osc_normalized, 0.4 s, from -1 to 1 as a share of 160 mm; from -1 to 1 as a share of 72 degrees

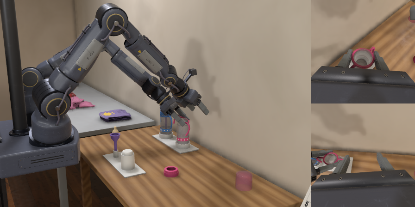R 646 -224 216, 70 12 -71, 17 -99 0, 74. L 660 -87 130, 48 -52 -70, -73 -68 0, 57. Base. Camera -165 -1463 595, 43 87 -23, 89 -45 -2

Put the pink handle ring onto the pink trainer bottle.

[0.001, 0.000, -0.001, 0.000, 0.000, 0.000, -0.35, -0.004, -0.007, 0.039, -0.079, -0.061, -0.019, 0.02, 0.000, 0.000, 0.000]
